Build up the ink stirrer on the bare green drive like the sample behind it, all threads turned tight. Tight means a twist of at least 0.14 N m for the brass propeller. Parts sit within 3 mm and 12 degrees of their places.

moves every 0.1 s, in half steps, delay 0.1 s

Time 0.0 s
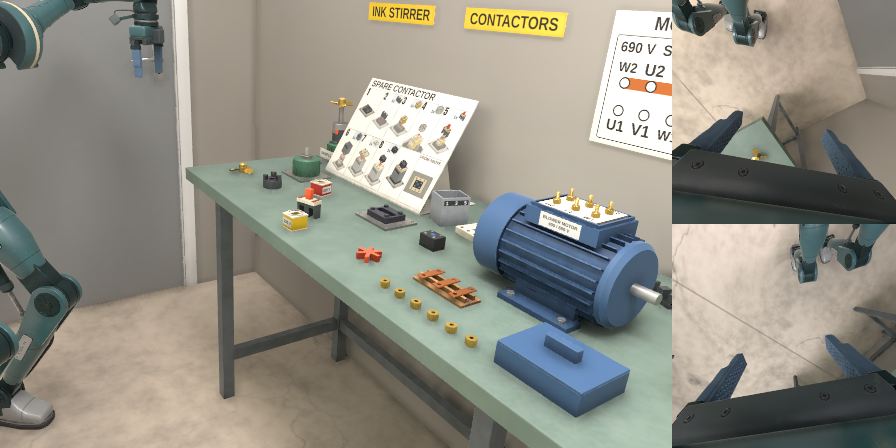C521 R329550494499600500516500599110e265497455 L370554669500600499517500599110e304502708

hold
B502499500
B506497499
B512494498
B519491498
B525487497
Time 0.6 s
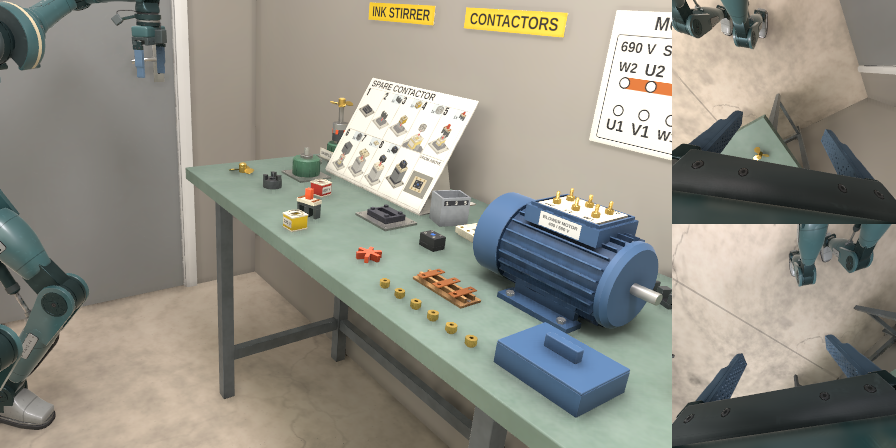C521 R331550491499600500517500599110e266497453 L373553667501600499517500599110e307502706

B531484497
B536481496
B541479495
B546477494
B550475494
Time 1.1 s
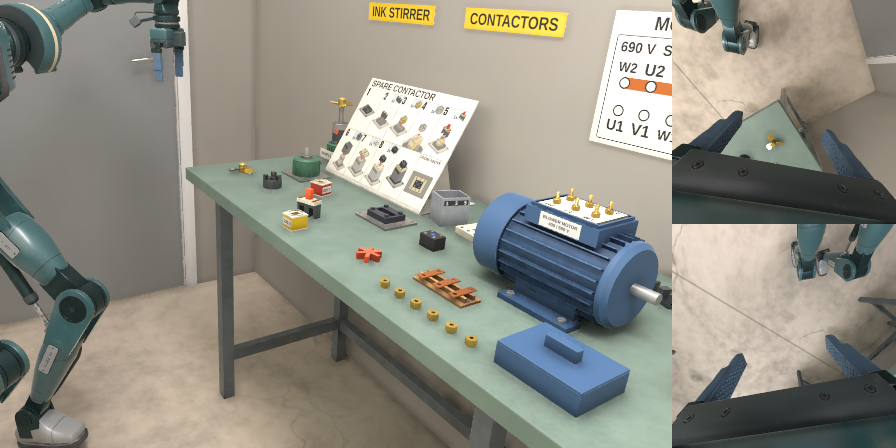C521 R346550478499600500518500598110e280497442 L390553653501600499518500598110e323502694

B554472494
B558470493
B561469493
B563468492
B564467492
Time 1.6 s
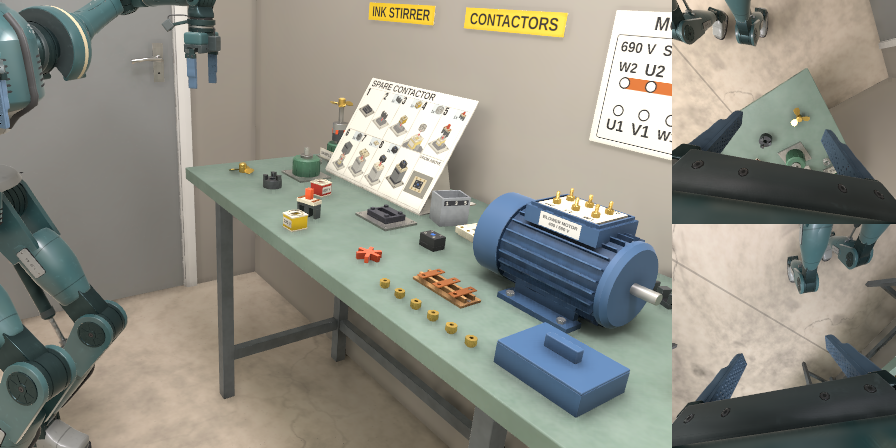C521 R371550456499600500520500598110e303497422 L419554630500600500521500598110e352502673

B566466492
B566466493
B566466492
B566466492
B565467492
